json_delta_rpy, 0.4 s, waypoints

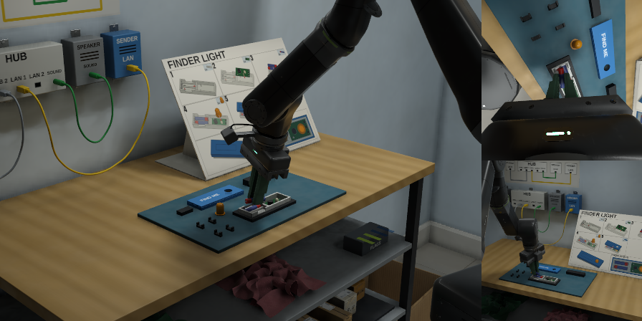R 584 205 52, 23 7 -97, 97 -2 23, 9. Camera -533 878 602, 82 -47 -34, -50 -87 0

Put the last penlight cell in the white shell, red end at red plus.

{"arm": {"position": {"x": 3.2, "y": -9.0, "z": -11.8}, "rotation": {"roll": -3.9, "pitch": 0.0, "yaw": 15.9}, "grip": 0.06}}
